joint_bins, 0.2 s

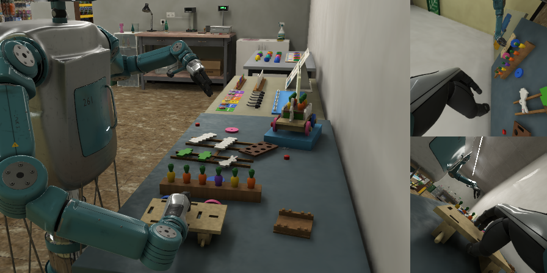R joints 36 45 -49 65 144 -75 -110, 427 -198 898, 1 71 -71, 1 71 71, 44, tips 15 17 124, 24 77 126, 6 76 126. L joints -29 60 44 122 113 -55 -74, 393 363 1088, 57 -16 -81, -29 88 -38, 16, tips 15 -25 124, 15 -69 126, 7 -43 74. Torso joints 363. Base. Camera 643 -1042 1403, -18 93 -32, 98 19 0

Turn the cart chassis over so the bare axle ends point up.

127 133 133 140 126 131 137 95 129 131 127 128 130 127 128 130 126 128 128 128 128 128 128 128 44 128 128 128 128 128 128 128 128 128 127 128 128 128
